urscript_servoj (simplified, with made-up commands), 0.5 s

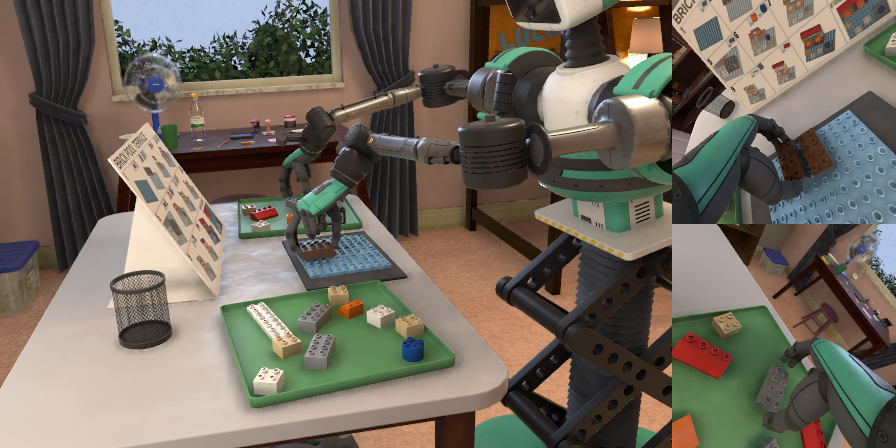R joints 111 87 -109 97 51 -76 88, 488 -575 41, -1 0 -100, 35 -93 0, 76, tips 15 1 124, 24 92 125, 6 92 125, -10 41 66, -22 40 59. L joints 97 -4 -94 76 49 -80 84, 545 -163 46, -1 0 -100, -100 3 1, 57, tips 16 -12 125, 23 -84 125, 6 -84 125, -10 -42 56, -22 -42 51. Torso joints 172. Base. Camera 830 966 459, -26 -92 -30, -96 29 -4
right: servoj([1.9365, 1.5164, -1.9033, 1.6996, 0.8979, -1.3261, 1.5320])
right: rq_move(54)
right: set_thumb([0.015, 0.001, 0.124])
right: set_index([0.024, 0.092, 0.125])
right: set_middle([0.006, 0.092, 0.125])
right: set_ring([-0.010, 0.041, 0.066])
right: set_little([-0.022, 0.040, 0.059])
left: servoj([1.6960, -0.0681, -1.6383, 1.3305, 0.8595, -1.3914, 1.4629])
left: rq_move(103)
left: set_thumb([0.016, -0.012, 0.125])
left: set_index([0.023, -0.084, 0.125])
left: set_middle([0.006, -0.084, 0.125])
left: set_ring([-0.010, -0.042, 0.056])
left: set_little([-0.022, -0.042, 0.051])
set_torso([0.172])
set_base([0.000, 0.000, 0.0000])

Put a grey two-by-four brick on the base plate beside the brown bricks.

right: servoj([1.9074, 1.5038, -1.9162, 1.6851, 0.8886, -1.2918, 1.5573])
right: rq_move(131)
right: set_thumb([0.015, 0.012, 0.124])
right: set_index([0.024, 0.083, 0.125])
right: set_middle([0.006, 0.083, 0.125])
right: set_little([-0.021, 0.040, 0.059])
left: servoj([1.6696, -0.0943, -1.6280, 1.3007, 0.8357, -1.3897, 1.4499])
left: rq_move(143)
left: set_thumb([0.019, -0.054, 0.112])
left: set_index([0.022, -0.062, 0.122])
left: set_middle([0.006, -0.061, 0.119])
set_torso([0.173])
set_base([0.000, 0.000, -0.0002])
